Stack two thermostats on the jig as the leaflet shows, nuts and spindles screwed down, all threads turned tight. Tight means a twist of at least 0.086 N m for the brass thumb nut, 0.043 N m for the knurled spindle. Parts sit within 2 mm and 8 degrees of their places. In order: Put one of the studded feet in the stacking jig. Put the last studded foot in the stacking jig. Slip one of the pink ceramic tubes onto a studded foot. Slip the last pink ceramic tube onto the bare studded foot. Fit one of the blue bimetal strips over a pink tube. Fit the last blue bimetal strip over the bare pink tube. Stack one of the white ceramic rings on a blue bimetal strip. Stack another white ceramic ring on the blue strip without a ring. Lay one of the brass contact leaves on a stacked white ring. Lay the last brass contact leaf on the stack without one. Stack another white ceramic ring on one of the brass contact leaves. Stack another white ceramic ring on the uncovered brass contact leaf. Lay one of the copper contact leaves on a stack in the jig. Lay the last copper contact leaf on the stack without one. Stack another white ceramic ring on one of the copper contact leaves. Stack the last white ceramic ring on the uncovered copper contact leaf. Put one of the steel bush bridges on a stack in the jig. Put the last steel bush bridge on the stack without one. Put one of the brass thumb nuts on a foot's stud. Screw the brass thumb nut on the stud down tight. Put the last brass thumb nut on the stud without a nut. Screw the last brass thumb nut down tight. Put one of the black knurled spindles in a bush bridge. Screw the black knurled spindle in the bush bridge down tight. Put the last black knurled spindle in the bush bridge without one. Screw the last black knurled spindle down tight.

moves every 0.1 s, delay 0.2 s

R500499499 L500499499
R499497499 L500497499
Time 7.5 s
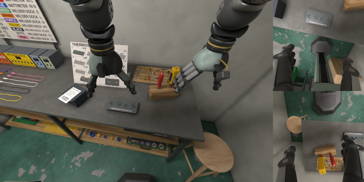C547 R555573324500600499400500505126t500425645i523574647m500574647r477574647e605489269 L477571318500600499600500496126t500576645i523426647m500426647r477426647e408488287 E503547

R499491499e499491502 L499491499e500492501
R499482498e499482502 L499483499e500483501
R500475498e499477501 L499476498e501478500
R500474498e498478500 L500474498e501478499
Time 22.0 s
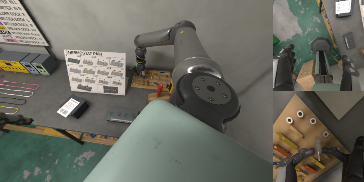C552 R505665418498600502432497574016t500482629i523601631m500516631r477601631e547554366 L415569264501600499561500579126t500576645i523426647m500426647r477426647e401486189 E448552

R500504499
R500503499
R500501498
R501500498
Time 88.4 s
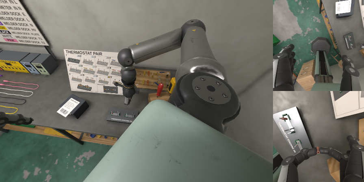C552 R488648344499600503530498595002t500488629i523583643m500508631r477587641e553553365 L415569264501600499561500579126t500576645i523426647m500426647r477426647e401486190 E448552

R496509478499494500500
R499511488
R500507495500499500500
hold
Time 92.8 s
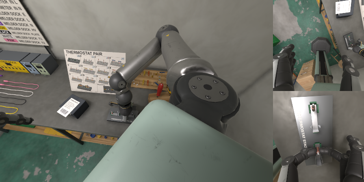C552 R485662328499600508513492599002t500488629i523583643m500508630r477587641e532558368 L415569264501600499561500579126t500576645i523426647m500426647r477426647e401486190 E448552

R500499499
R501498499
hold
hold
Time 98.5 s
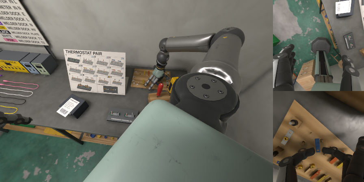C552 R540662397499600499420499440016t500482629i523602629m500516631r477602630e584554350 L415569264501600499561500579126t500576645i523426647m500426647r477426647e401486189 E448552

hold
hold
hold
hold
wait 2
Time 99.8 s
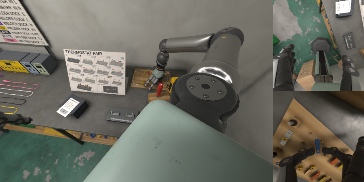C552 R540663397499600499420499440016t500482629i523602629m500516631r477602630e584554350 L415568264501600499561500579126t500576645i523426647m500426647r477426647e401486190 E448552

R500504499
R500504499
R501503498
R501502498
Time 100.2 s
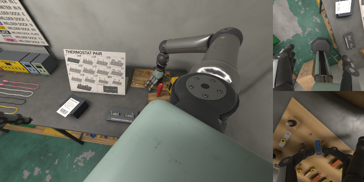C552 R540665397499600499420499440016t500482629i523602629m500516631r477602630e583554351 L415568264501600499561500579126t500576645i523426647m500426647r477426647e401486190 E448552

R500501499
R500501499
R500501499
R500501499
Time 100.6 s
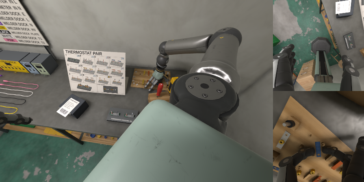C552 R540667397499600499420499440016t500482629i523602629m500516631r477602630e582554351 L415568264501600499561500579126t500576645i523426647m500426647r477426647e401486190 E448552

R500499499
hold
hold
hold
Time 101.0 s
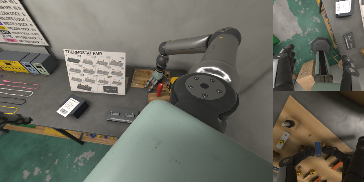C552 R540667397499600499420499440016t500482629i523602629m500516631r477602630e582554352 L415568264501600499561500579126t500576645i523426647m500426647r477426647e401486190 E448552

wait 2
Rt500503500m500497500
Rt500505500m500495500
Rm500495500
Rt500504500m500495500
Rt500503500m500495500
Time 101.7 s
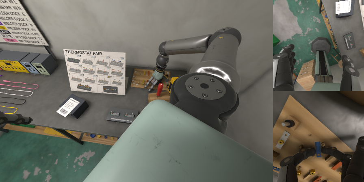C552 R540667397499600499420499440010t500485629i523602629m500513631r477602630e582554351 L415568264501600499561500579126t500576645i523426647m500426647r477426647e401486190 E448552

Rt500499500m500498499
Rt500501498i500497503m500496497r500498502
Ri500495505r500495504
Rt500503499i500494505m500495498r500494505
Rt500503499i500495504r500495504
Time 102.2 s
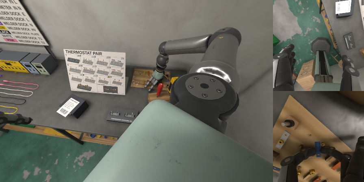C552 R540667397499600499420499440007t500486629i523601631m500511631r477601630e582554351 L415568264501600499561500579126t500576645i523426647m500426647r477426647e401486190 E448552

Ri500497502r500494505
Rr500494505
hold
Ri500502498r500496503
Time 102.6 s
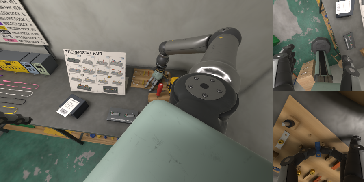C552 R540667397499600499420499440007t500486629i523592638m500510631r477598634e582554351 L415568264501600499561500579126t500576645i523426647m500426647r477426647e401486190 E448552

hold
R501499499
R501496499501501499500
R500489499
R500478498
R494469496500498500500
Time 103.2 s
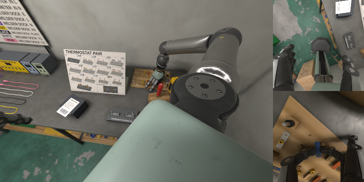C552 R540666397499600499420499440007t500486629i523589640m500510631r477594636e583554351 L415568264501600499561500579126t500576645i523426647m500426647r477426647e401486190 E448552

R482464491500493500500
R466467485500488499500
R452481478500482498500
R443493472500479499500
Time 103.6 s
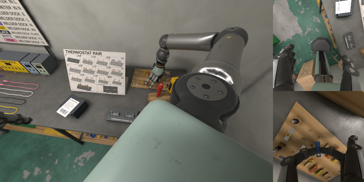C552 R537654396499600500422499437007t500486629i523589640m500510631r477591639e585553349 L415568264501600499561500579126t500576645i523426647m500426647r477426647e401486189 E448552

R442498468500478499500
R444499465500478499500
R446499462501478499500
R447499459501477500500e459500519
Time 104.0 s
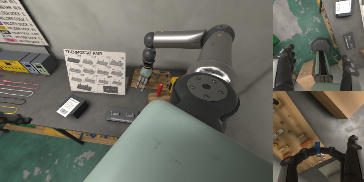C552 R514650385501600500445500417007t500486629i523589640m500510631r477591639e576553356 L415569264501600499561500579126t500576645i523426647m500426647r477426647e401486190 E448552

R448499457500477500500
R451499456500482500500
R452500451500488500500e446496513 Le500500501
R456499451500494500500e442487510 Le500500500
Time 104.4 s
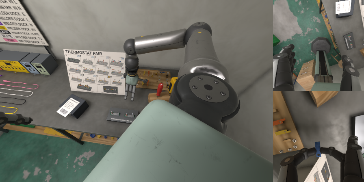C552 R491650368501600502476502403007t500486629i523589640m500510631r477591639e558554364 L415568264501600499561500579126t500576645i523426647m500426647r477426647e401486190 E448552

R460498452e441484506 Le500500500
R466499454e446490501
R471500458e452497498
R479503468e463497497
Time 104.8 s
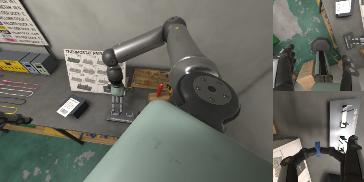C552 R472650347502600502487502401007t500486629i523589640m500510631r477591639e534550368 L415568264501600499561500579126t500576645i523426647m500426647r477426647e402486189 E448552

R487509479e472497496
R493510489
R498507495
hold
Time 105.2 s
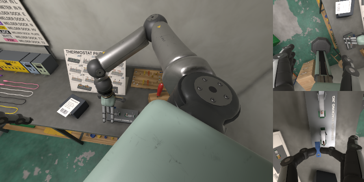C552 R462652334502600502487502401007t500486629i523589640m500510631r477591639e517549367 L415569264501600499561500579126t500576645i523426647m500426647r477426647e402486190 E448552

R501500500
hold
hold
hold
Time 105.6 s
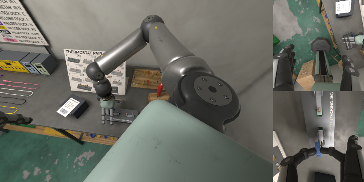C552 R462654333501600502487502401007t500486629i523589640m500510631r477591639e516549366 L415568264501600499561500579126t500576645i523426647m500426647r477426647e402486190 E448552

hold
hold
R501500499
hold
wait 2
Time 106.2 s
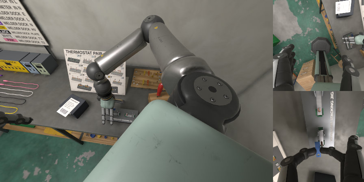C552 R462654333501600502487502401007t500486629i523589640m500510631r477591639e516549366 L415568264501600499561500579126t500576645i523426647m500426647r477426647e402486190 E448552

R501499499
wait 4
R501499499
R502499498
R504499496500499500500
R505500496
R505500496
R504499496499499501500
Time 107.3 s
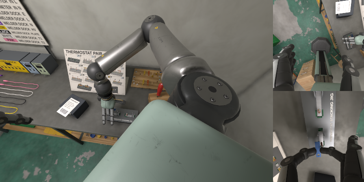C552 R463654332501600502487502401007t500486629i523589640m500510631r477591639e516550366 L415568264501600499561500579126t500576645i523426647m500426647r477426647e402486190 E448552

R504499496
R505500496
R505500496
R505499496500499500500
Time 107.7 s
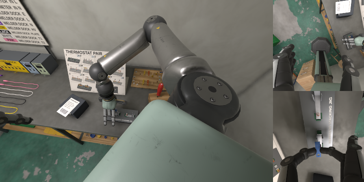C552 R464654331501600501489501401007t500486629i523589640m500510631r477591639e518550367 L415568264501600499561500579126t500576645i523426647m500426647r477426647e402486190 E448552

R504500496
R502503497
R501505498
R500505499
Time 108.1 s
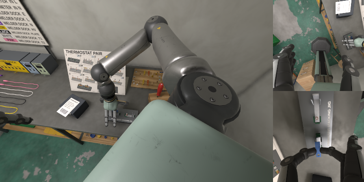C552 R466654330500600501489501401007t500486629i523589640m500510631r477591639e519550367 L415568264501600499561500579126t500576645i523426647m500426647r477426647e402486190 E448552

R500504500
R500504500500500500500
R500503499
R500502499
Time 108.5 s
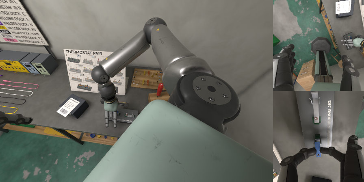C552 R466657330501600501490501401007t500486629i523589640m500510631r477591639e519552367 L415568264501600499561500579126t500576645i523426647m500426647r477426647e402486190 E448552

R501501499
R501501499
R501502499
R500503499
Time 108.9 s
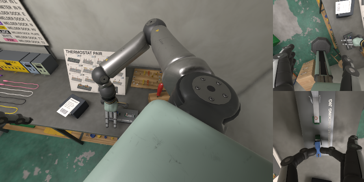C552 R466658330501600500490500401007t500486629i523589640m500511631r477591639e518552367 L415568264501600499561500579126t500576645i523426647m500426647r477426647e402486190 E448552

R500504499
R500505499
R501505499
R501505499
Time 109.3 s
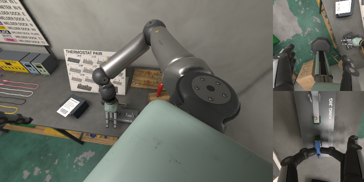C552 R466660330501600500489500401007t500486629i523589640m500511631r477591639e518553367 L415568264501600499561500579126t500576645i523426647m500426647r477426647e402486190 E448552

R500504499
R500503499
R500502499
R500502499
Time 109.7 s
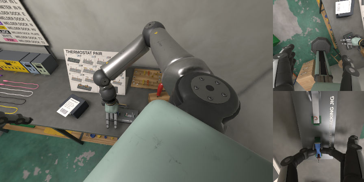C552 R466662330501600500490500401007t500486629i523589640m500511631r477591639e518555367 L415568264501600499561500579126t500576645i523426647m500426647r477426647e402486190 E448552

hold
R501501499
R501501499
R500499499
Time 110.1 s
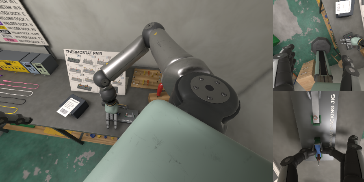C552 R466663330501600500490500401007t500486629i523589640m500511631r477591639e517556367 L415568264501600499561500579126t500576645i523426647m500426647r477426647e402486190 E448552

hold
hold
R501499499
hold
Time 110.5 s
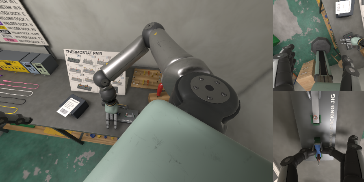C552 R466663330501600500489500401007t500486629i523589640m500510631r477591639e517556367 L415568264501600499561500579126t500576645i523426647m500426647r477426647e402486190 E448552

hold
Ri500504497
Rt500501499i500502499m500498499r500501499
Rt500499500i500501500m500501500r500501500
hold
Rt500499500r500501499
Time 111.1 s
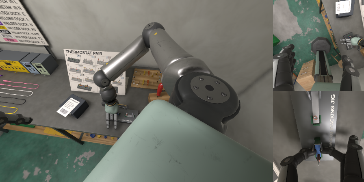C552 R466663330501600500490500401007t500486629i523589640m500510631r477590639e517556367 L415568264501600499561500579126t500576645i523426647m500426647r477426647e402486190 E448552

Rt500496500i500506496m500505500r500505496
Rt500495500i500510493m500507500r500508494
Ri500507495r500509493
Rt500498500i500505496m500503500r500507494
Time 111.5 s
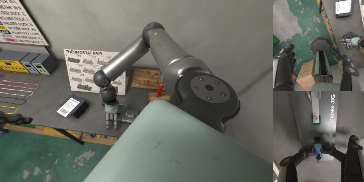C552 R466663330501600500490500401012t500484629i523590639m500513631r477593637e517556367 L415568264501600499561500579126t500576645i523426647m500426647r477426647e402486190 E448552

Ri500505495
Rr500503498
Ri500507493
Ri500508493
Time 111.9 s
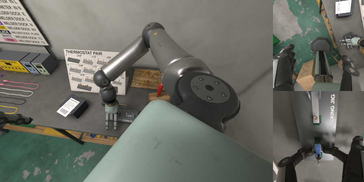C552 R466663330501600500490500401019t500481629i523596635m500518631r477601630e517556367 L415568264501600499561500579126t500576645i523426647m500426647r477426647e402486190 E448552

hold
Ri500504496r500502498
Ri500503497
hold
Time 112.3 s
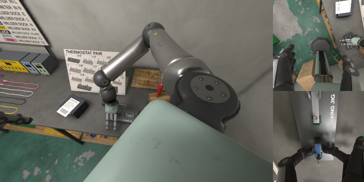C552 R466663330501600500490500401019t500481629i523600631m500518631r477601631e517556367 L415568264501600499561500579126t500576645i523426647m500426647r477426647e402486190 E448552

Ri500503498
R501497499
R501493499
R500483499
R501474501
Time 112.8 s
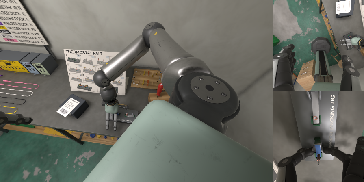C552 R466663330501600500490500401019t500481629i523602630m500518631r477601631e518555367 L415568264501600499561500579126t500576645i523426647m500426647r477426647e402486190 E448552

R510476515500499500500
R521485533500498500500
R529493548500497500500
R535497556500496499500e554496499
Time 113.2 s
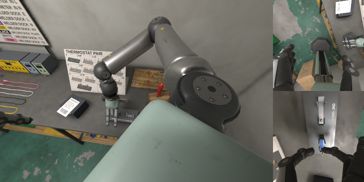C552 R469654334500600500491500400019t500481629i523602629m500518631r477601631e523551368 L415569264501600499561500579126t500576645i523426647m500426647r477426647e402486190 E448552

R538499556500496499500e550498495
R539500554500496500500e547499492
R541499554500496500500
R542498552501496500500
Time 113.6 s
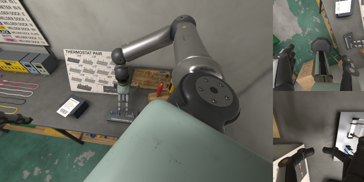C552 R483653358501600499496499400019t500481629i523602629m500518631r477601631e545549367 L415568264501600499561500579126t500576645i523426647m500426647r477426647e402486189 E448552

R543499550501496500500
R544499550501497500500
R546499549500497499500
R548499547500496499500
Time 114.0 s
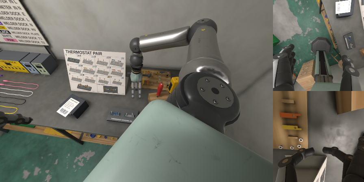C552 R502653381500600499502499400019t500481629i523602629m500518631r477601631e564551362 L415568264501600499561500579126t500576645i523426647m500426647r477426647e402486189 E448552

R549499545501496500500
R550499543501496500500
R551498543501496499500
R551498541501496499500
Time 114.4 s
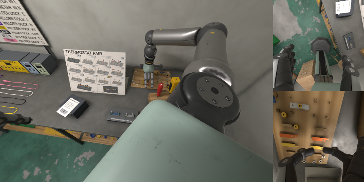C552 R523653402500600499507499400019t500481629i523602629m500518631r477601631e572552358 L415568264501600499561500579126t500576645i523426647m500426647r477426647e402486189 E448552

R552499538501496500500e492499505
R550500536500496500500e485498508 Le500500502
R544506530
R534511524501498500500
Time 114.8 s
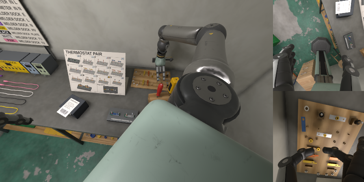C552 R545654420500600498513498401019t500481629i523602629m500518631r477601631e572554358 L415569264501600499561500579126t500576645i523426647m500426647r477426647e401487189 E448552

R520518512501498499500
R508520504
R502514499
R501506498
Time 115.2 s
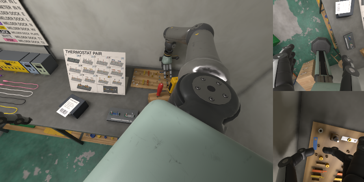C552 R557659429500600498517498401019t500481629i523602629m500518631r477601631e563555362 L415568264501600499561500579126t500576645i523426647m500426647r477426647e401486189 E448552

hold
hold
hold
hold
hold
